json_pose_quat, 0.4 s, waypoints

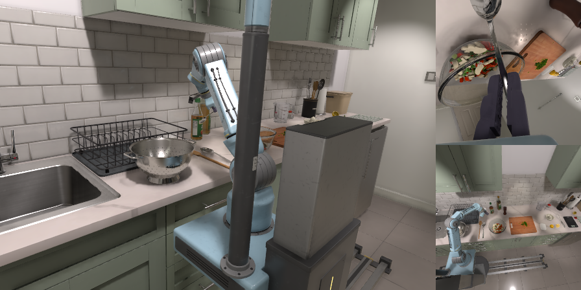R 574 -316 1118, 3 -59 -81, 76 -51 40, 7. Base. Camera -441 653 1351, 68 -67 -29, -69 -72 5
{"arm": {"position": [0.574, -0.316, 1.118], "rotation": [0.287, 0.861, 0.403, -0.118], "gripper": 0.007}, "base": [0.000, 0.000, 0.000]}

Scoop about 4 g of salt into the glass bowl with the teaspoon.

{"arm": {"position": [0.664, -0.284, 1.080], "rotation": [0.240, 0.858, 0.449, -0.066], "gripper": 0.000}, "base": [0.000, -0.001, 0.000]}
